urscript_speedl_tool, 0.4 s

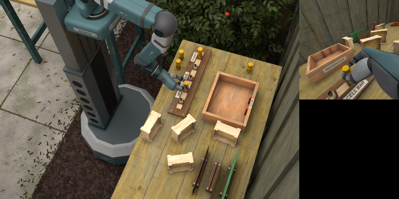R 52 1573 952, 80 57 18, 22 0 -98, 10, tips 15 30 124, 15 65 125, 6 44 68. Camera 1662, -7 87 48, 100 8 0

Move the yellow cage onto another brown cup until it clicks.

speedl(in_tool([-0.003, -0.003, 0.003, 0.00, 0.00, 0.00]), a=5)
rq_move(255)
set_thumb([0.003, 0.033, -0.008])
set_index([0.004, -0.027, -0.008])
set_middle([0.000, 0.000, 0.000])
